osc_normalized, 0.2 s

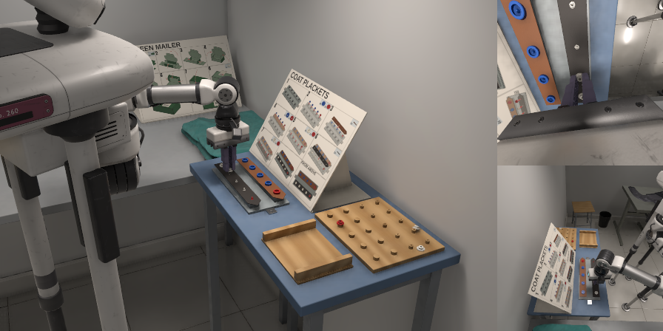R 655 82 50, 0 -1 -100, -97 23 0, 9. Camera -254 -898 741, 63 63 -46, 70 -71 -1

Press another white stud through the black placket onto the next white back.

[0.000, 0.000, -0.022, 0.000, 0.000, 0.000, 1.00]
